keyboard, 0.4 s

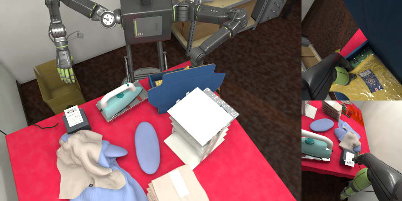R -432 1073 809, 0 100 0, 14 0 -99, 96, tips 15 -12 123, 21 106 124, 4 106 125, -13 107 122, -28 104 102. L 220 1211 835, -48 87 -11, -84 -49 -22, 0, tips 14 -37 125, 21 -51 126, 5 -51 126, -13 -48 122, -28 -49 110. Base. Camera 1309, -1 86 51, 100 1 0

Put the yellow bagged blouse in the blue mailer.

L> z13 thumb -4 43 15 index 2 -36 8 middle -1 -30 7 ring 0 -19 1 little -1 -22 1
